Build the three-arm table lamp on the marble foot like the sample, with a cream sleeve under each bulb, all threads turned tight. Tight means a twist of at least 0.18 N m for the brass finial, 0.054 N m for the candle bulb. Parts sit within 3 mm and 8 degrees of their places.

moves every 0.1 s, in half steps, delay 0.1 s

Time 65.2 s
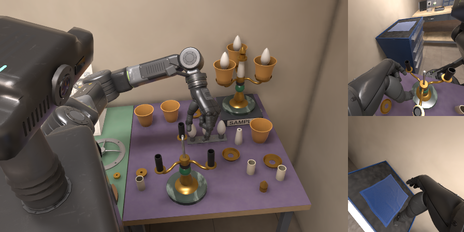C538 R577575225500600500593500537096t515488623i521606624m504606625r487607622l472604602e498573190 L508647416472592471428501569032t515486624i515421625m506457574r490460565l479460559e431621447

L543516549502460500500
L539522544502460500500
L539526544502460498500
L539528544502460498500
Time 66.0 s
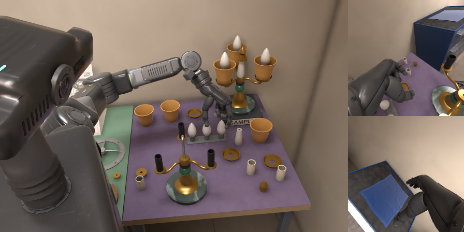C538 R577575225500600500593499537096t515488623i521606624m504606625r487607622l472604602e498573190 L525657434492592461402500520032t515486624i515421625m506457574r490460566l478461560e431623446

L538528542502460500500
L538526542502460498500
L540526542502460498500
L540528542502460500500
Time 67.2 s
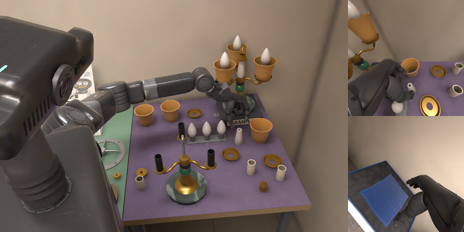C538 R577575225500600500593500537096t515488623i521606624m504606625r487607622l472604602e498573190 L548676457519593468414500448032t515486624i515421625m506457574r490460566l478461560e441630443

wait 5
L498498500
hold
hold
hold
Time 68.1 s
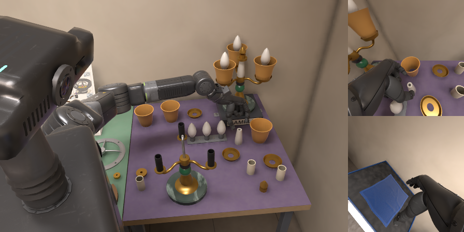C538 R577575225500600500593500537096t515488623i521606624m504606625r487607622l472604602e498573190 L548677457519593468415500448032t515486624i515421625m506457574r490460566l478461560e441631443

Lt500495500i500505500
hold
Lt500495500i500505500
Lt500497500i501503500
Lt501489498i502510498m500500498r500500498l501499498
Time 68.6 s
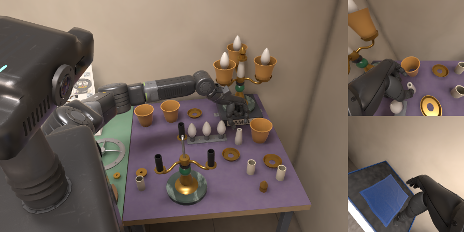C538 R577575225500600500593500537096t515488623i521606624m504606625r487607622l472604602e498573190 L548677457519593468415500448024t515481624i515426625m506457574r490460566l478461560e441631443

Lt500499500i500502500m500500501r501500500l501500500
L498508500i499498501m500500501r500500501
L498524498i499495501r500500501
L498540496
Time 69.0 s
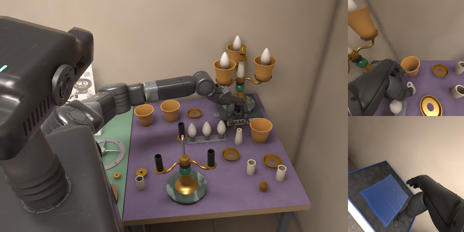C538 R577575225500600500593500537096t515488623i521606624m504606625r487607622l472604602e498573190 L547679457519593468415500448022t515479624i515427625m506457574r490460566l479461560e441632443

L498548498
L498546500
L500532500
L500516500
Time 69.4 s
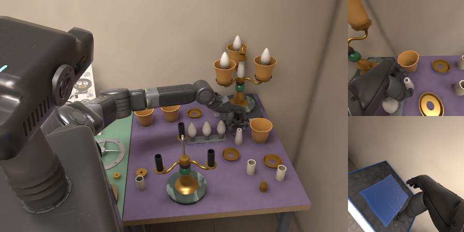C538 R577575225500600500593500537096t515488623i521606624m504606625r487607622l472604602e498573190 L547688456519593468415500448023t515479624i515427625m506457574r490460566l479461560e441635441

L498506500
hold
hold
hold
Lt500494500i500505500
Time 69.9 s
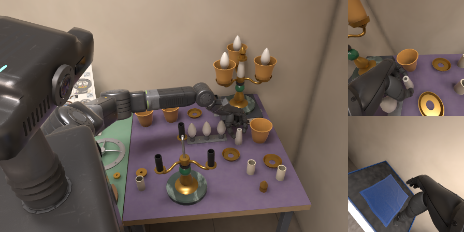C538 R577575225500600500593500537096t515488623i521606624m504606625r487607622l472604602e498573190 L547689456519593468415500448023t515479624i515427625m506457574r490460566l479461560e441635441

Lt500488500i500511500
Li500512500
Lt500497499i500503499
Lt501494498i501506498m500500498r500500498l500500498
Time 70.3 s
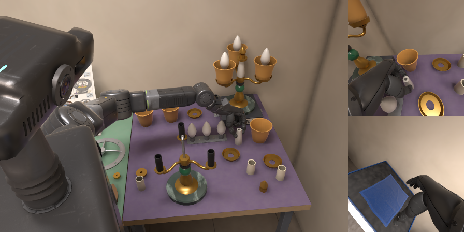C538 R577575225500600500593500537096t515488623i521606624m504606625r487607622l472604602e498573190 L547689456519593468415500448009t515470625i515435626m506457574r490460566l479461560e441635441

Lt501490497i502509497m500500497r500500497l500500497
Lm500500497r500500497l501500497
Lt501490498i501509498m500500497r500500497l501500497
L500486500m500500497r500500497
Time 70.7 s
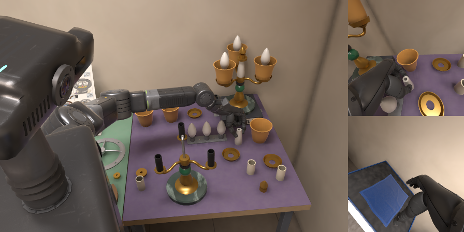C538 R577575225500600500593500537096t515488623i521606624m504606625r487607622l472604602e498573190 L547689456519593468415500448007t515469624i516437625m506456571r490460563l479461556e441635441

L498464500m500500497r500500497l500500498
L491438491500506498500t500490497i501511497m500500497r500500497l500500498
L474420477498514500500
L458412461498522500500t501489497m500500497r500499497l500499498
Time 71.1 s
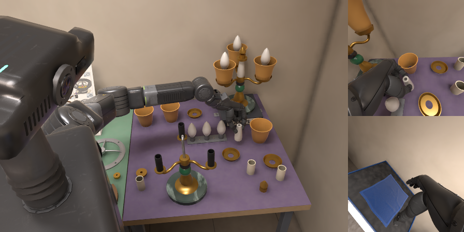C538 R577575226500600500593500537096t515488623i521606624m504606625r487607622l472604602e498573190 L545679454518593467413500451007t515469624i515437625m507456567r490460559l479461554e438631443

L445410450500528500500
L440412441500532500500m500500497
L438412439500532500500r499499499l500499499
L438412439498532500500
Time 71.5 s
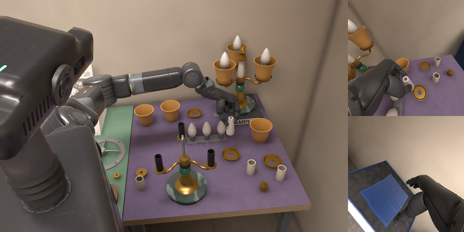C538 R577575225500600500593500537096t515488623i521606624m504606625r487607622l472604602e498573190 L534661443512593465405501469007t515469624i515437625m507456564r490459557l479460552e427622446

L438414441498532502500m500499499r500499499l500499499
L440414441498532502500
L440412441498534500500
L440410439498534500500r499499499l500499500
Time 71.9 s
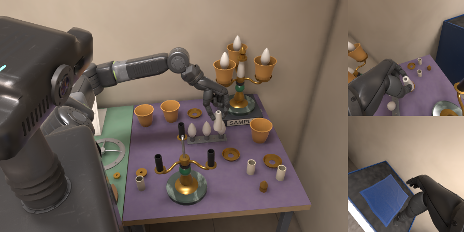C538 R577575225500600500593500537096t515488623i521606624m504606625r487607622l472604602e498573190 L521644431504593463400500491008t515469624i515437625m507455563r490458556l478459551e418612447

L440412439498532500500
L438414439498532500500
L436420439498534500500
L433436432500534502500
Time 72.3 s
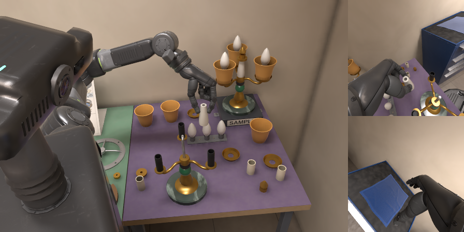C538 R577575225500600500593500537096t515488623i521606624m504606625r487607622l472604602e498573190 L508627419496593463401501513008t515469624i515437625m507455563r489457556l478458551e412604447

L427462428500532502500
L436488437498526500500
L458512457498518500500
L480518480
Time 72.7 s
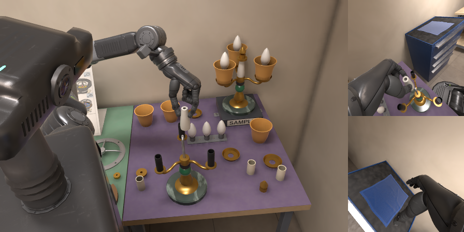C538 R577575225500600500593499537096t515488623i521606624m504606625r487607622l472604602e498573190 L495624407489593465405500530008t516469624i515437625m507455563r489457556l478458551e403595444

L494512495
hold
hold
hold
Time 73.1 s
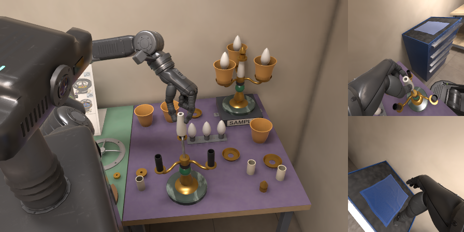C538 R577575225500600500593499537096t515488623i521606624m504606625r487607622l472604602e498573190 L495625406489593464405500531008t516469624i515437625m507455563r489457556l478458551e402593443

hold
hold
hold
L504500502
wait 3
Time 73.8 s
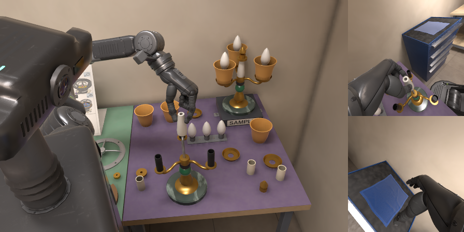C538 R577575225500600500593499537096t515488623i521606624m504606625r487607622l472604602e498573190 L495626406489593464405500531008t516469624i515437625m507455563r489457556l478458551e403594444

hold
L502504500
L502508500
L502512500
L502512500t500489497i502511497
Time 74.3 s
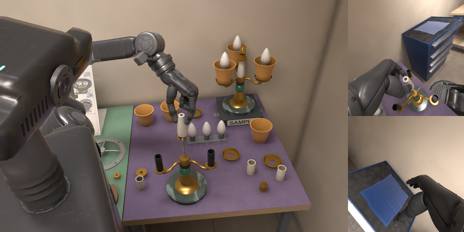C538 R577575225500600500593499537096t515488623i521606624m504606625r487607622l472604602e498573190 L495627406489593464405500531008t516469624i515437625m507455563r489457556l478458551e402594443

L500512500
L500512502
L502510502
L502508502
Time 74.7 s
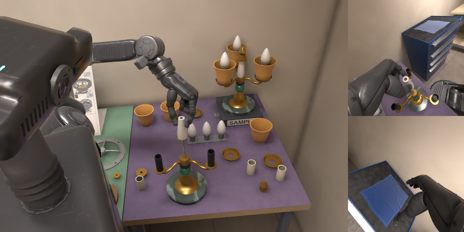C538 R577575225500600500593499537096t515488623i521606624m504606625r487607622l472604602e498573190 L495630406489593464405500531008t515469624i516437625m507455563r489457556l478458551e402593443

L502504500
hold
hold
hold
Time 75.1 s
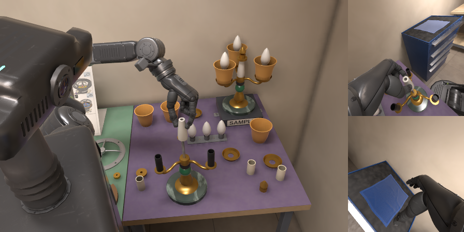C538 R577575225500600500593499537096t515488623i521606624m504606625r487607622l472604602e498573190 L495630406489593464405500531008t515469624i516437625m507455563r489457556l478458551e402593443

L500520502e498504500
L500542502
L500564502
L500574502
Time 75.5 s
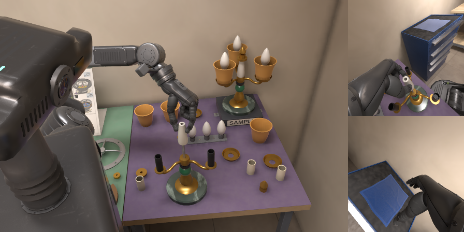C538 R577575225500600500593499537096t515488623i521606624m504606625r487607622l472604602e498573190 L495638406489593464405500531008t515469624i516437625m507455563r489457556l478458551e402593443

L500570502
L502560502
L502540502
L502522502
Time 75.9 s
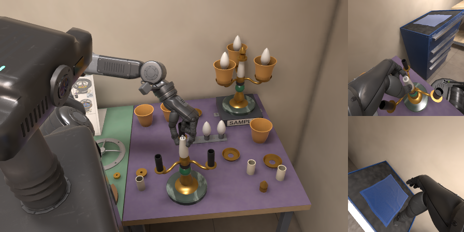C538 R577575225500600500593499537096t515488623i521606624m504606625r487607622l472604602e498573190 L495650406488593464405500531008t515468624i516437625m507455563r489457556l478458551e402595444

L502510502
hold
hold
Lt500495499i500505499
L502502502t499500500i500501500
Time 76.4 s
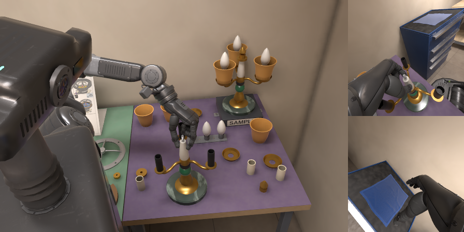C538 R577575225500600500593499537096t515488623i521606624m504606625r487607622l472604602e498573190 L495651406489593464405500531008t515469624i516437625m507455563r489457556l478458551e403595444

Lt500501500i500499500
Lt500501500i500498500
Lt500502500i500498500
L502498502t500503500i500497500
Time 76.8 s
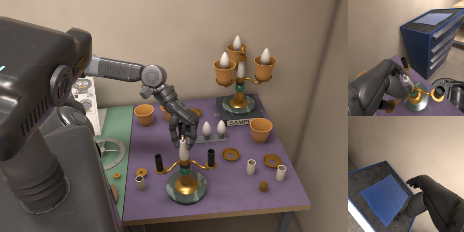C538 R577575225500600500593499537096t515488623i521606624m504606625r487607622l472604602e498573190 L495651406489593465405500531011t515471624i515434625m507455563r489457556l478458551e403595444

L503480508t500509500i500492500m500501504r500500503l501502502
L504458519500502500500t500514500i500487500m500501507r500501504l500501503
L496442536500504498500t500513500i500488500m500502507r500502507l501502505
L484442553502508498500m500500506l500501503
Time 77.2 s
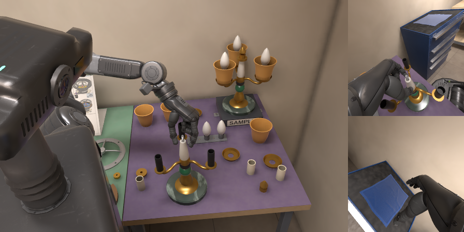C538 R577575225500600500593499537096t515488623i521606624m504606625r487607622l472604602e498573190 L495646408488593465405500532026t515481625i515424626m507457568r490458559l478459554e402594443

L462460570504514496500m500500504r500500504
L443490578506522497500r500500502l500500502
L430524567509526495500m500500502r500500502
L426552548509528495500
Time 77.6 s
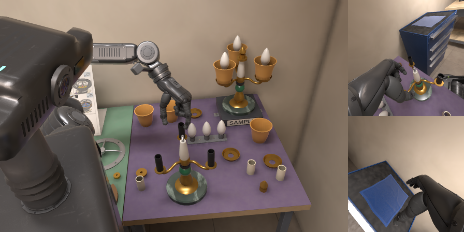C538 R577575225500600500593499537096t515488623i521606624m504606625r487607622l472604602e498573190 L486640422487594469409502542034t515487624i515419626m507457573r490459564l478460557e395586439

L429574521509526495500r500500502l501500502
L435586503509524495500
L439590491509524495500
L439592489508524497500l500501501
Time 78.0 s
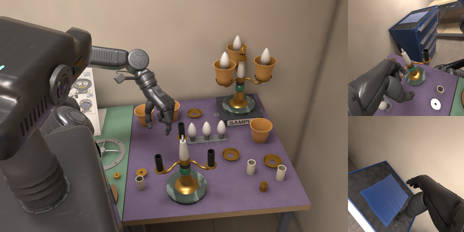C538 R577575225500600500593499537096t515488623i521606624m504606625r487607622l472604602e498573190 L472656426487596477418502558034t515487624i515419626m507457574r490459566l479460559e391583436

L441590490508524497500
L441590492509524495500
L445590492509522495500
L454584493506518497500
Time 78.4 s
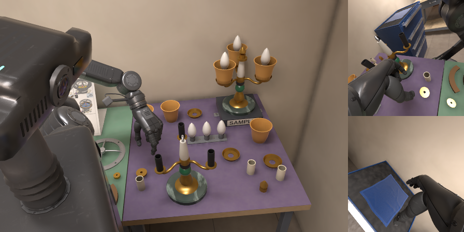C538 R577575225500600500593499537096t515488623i521606624m504606625r487607622l472604602e498573190 L459674424487598485429501570034t515487624i515419626m507457574r490459567l478461560e391584436

L474566497504510498500
L488546499
L498524500500502500500
hold
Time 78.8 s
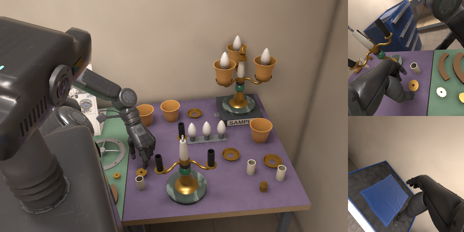C538 R577575225500600500593499537096t515488623i521606624m504606625r487607622l472604602e498573190 L454687423487598488434500575034t515487624i515419626m507457574r490459567l478461560e393587438

hold
hold
hold
hold
L504498502
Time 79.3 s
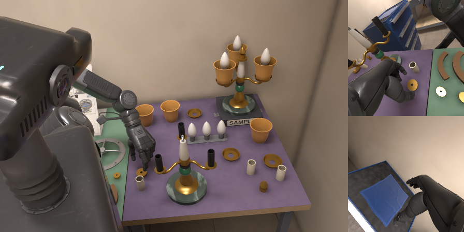C538 R577575225501600500593499537096t515488623i521606624m504606625r487607622l472604602e498573190 L454687423487598488434500575034t515487624i515419626m507457574r490459567l478461560e394587438

hold
hold
hold
L502516498
L502534498
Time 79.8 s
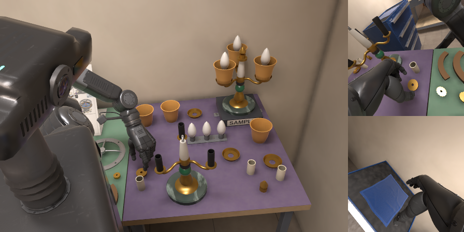C538 R577575225500600500593499537096t515488623i521606624m504606625r487607622l472604602e498573190 L454687423487598488434500575034t515487624i515419626m507457574r490459567l478461560e394588439

L502546498
L502548500
L502536500
L500524500
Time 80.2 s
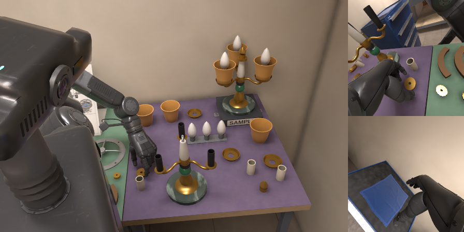C538 R577575225500600500593499537096t515488623i521606624m504606625r487607622l472604602e498573190 L455696423487598488434501575034t515487624i515419626m507457574r490459567l478461560e397593441

hold
L502502500502500500500
hold
hold
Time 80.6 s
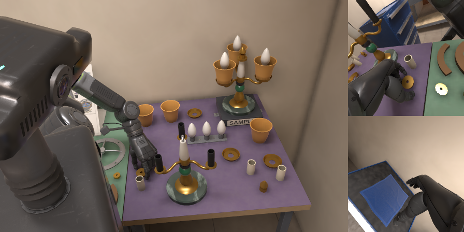C538 R577575225501600500593499537096t515488623i521606624m504606625r487607622l472604602e498573190 L454698423487598489434500575034t515487624i515419626m507457574r490459567l478461560e398594441

hold
Lt500494500i500505500
Lt500489500i500511500
Lt500488500i500512500
Lt500497500i500503500r500500499l501500499
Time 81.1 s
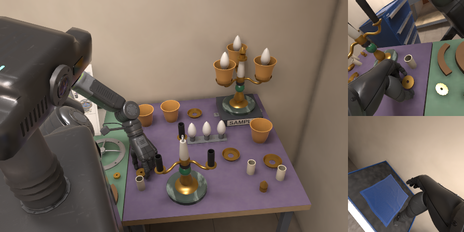C538 R577575225500600500593499537096t515488623i521606624m504606625r487607622l472604602e498573190 L454698423487598489434500575023t515480625i515427626m507457574r490459567l478461560e398593441

Lt500495499i500505499m500500497r500500497l501499498
Ll501499497
Lt501492498i501508498m500500497r500500497
Lt500493499m500500497r500500497l501500498
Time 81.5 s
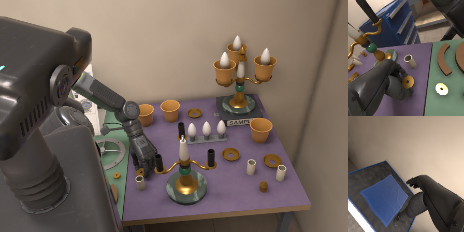C538 R577575225500600500593499537096t515488623i521606624m504606625r487607622l472604602e498573190 L454698423487598489434500575020t515478624i515428625m507457572r490459564l479460557e398593441

L502488500m500500497r500500497l500500498
L502468500m500500497r500500497l500500498
L508442499m500500497r500500497l500500498
L517418496
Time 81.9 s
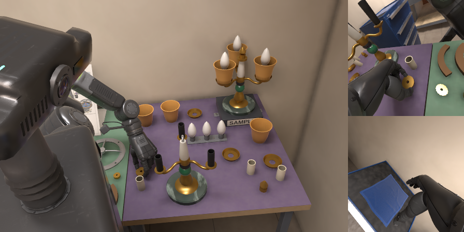C538 R577575225500600500593499537096t515488623i521606624m504606625r487607622l472604602e498573190 L455694423487599489434500575020t515478624i515429625m507457568r490460561l479460555e396590440

L529404489m500500497r500499498l500499498
L540396484
L544394483
L546394483m500499499r500499499
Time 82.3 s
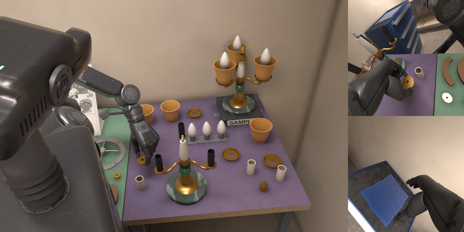C538 R577575225501600500593499537096t515488623i521606624m504606625r487607622l472604602e498573190 L460675420487599489434500575020t515478624i515429625m507457565r490459558l478459553e391583436

L546394483
L546394483
L546394483
L548394483
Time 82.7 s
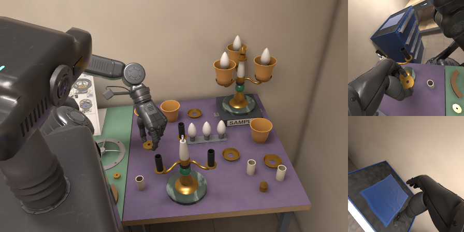C538 R577575225501600500593499537096t515488623i521606624m504606625r487607622l472604602e498573190 L469653416487599489434499575020t515478624i515429625m507456564r490458558l478459552e390582435

L554402480
L567412475
L580438468
L592468464
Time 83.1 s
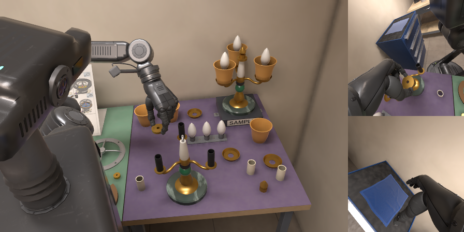C538 R577575225500600500593499537096t515488623i521606624m504606625r487607622l472604602e498573190 L481635411487599489434500575020t515478624i515429625m507456564r490458558l478459552e400592442

L582496469
L554516480
L527518491
L508512497
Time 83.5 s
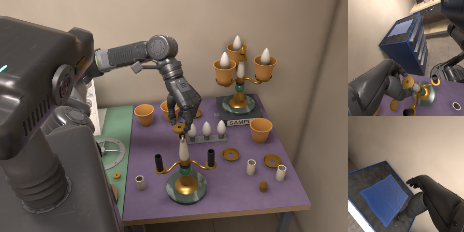C538 R577575226500600500593500537096t515488623i521606624m504606625r487607622l472604602e498573190 L495634406486598489434500575020t515478624i515429625m507456564r490458558l478459552e415607447

hold
hold
hold
Lt501492498
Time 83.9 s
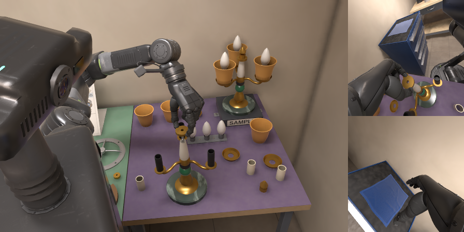C538 R577575225500600500593499537096t515488623i521606624m504606625r487607622l472604602e498573190 L495635406487598489434500575020t515478624i515429625m507456564r490458558l478459552e415607447

hold
hold
L498500500
hold
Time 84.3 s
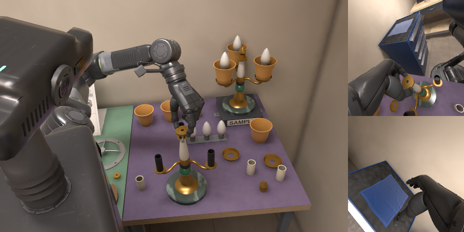C538 R577575225500600500593499537096t515488623i521606624m504606625r487607622l472604602e498573190 L495635406487598489434500575020t515477624i515429625m507456564r490458558l478459552e415607447

hold
hold
L502500502
L502504502
L502508502
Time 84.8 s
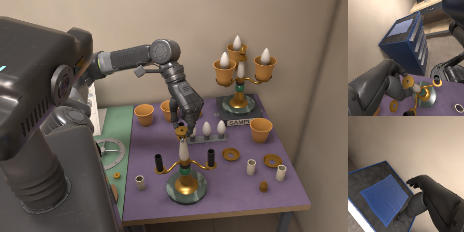C538 R577575225500600500593499537096t515488623i521606624m504606625r487607622l472604602e498573190 L495636405487598489434500575020t515477624i515429625m507456564r490458558l478459552e415607447

L502512502
L502512502
L502512502
L502510500
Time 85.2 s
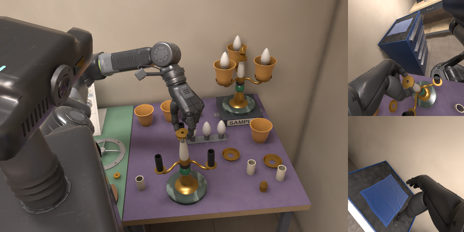C538 R577575225500600500593499537096t515488623i521606624m504606625r487607622l472604602e498573190 L495638406487598489434500575020t516477624i515429625m507456564r490458558l478459552e414607447

L500510500
L500508502
hold
L502502502
